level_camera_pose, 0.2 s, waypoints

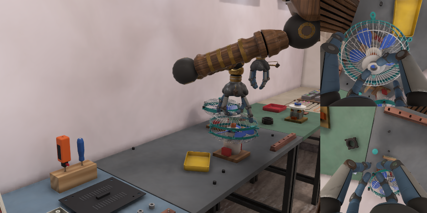R 657 356 2035, 1 100 0, -96 1 -28, 29, tips 0 -25 179, 25 0 179, 0 24 179, -25 0 179. L 386 426 1560, 1 100 0, -84 1 -54, 28, tips 0 24 162, 115 0 177, 0 -24 162, -115 0 177. Base. Camera 653, 0 24 97, 100 0 0
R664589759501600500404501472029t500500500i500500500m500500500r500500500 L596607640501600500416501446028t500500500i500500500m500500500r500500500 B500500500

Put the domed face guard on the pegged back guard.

R664589759501600500404500472029 L596612640501600500415501447014t500496498m500505497
